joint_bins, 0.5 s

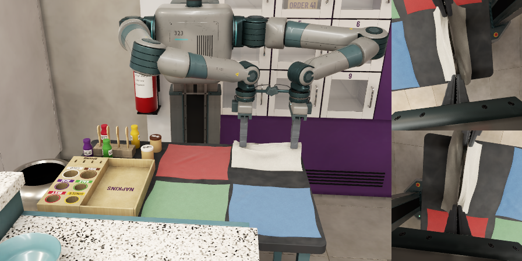R joints 92 -10 -103 104 89 -76 29, 384 182 76, -1 0 -100, 100 -9 -1, 2. L joints 88 74 -103 136 -101 80 -31, 402 361 78, 1 0 -100, -100 9 -1, 2. Torso joints 717. Base. Camera 1724 41 731, -91 -2 -41, -2 100 -1

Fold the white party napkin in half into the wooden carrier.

146 130 144 131 148 120 128 0 151 131 141 132 158 148 126 10 127 128 128 128
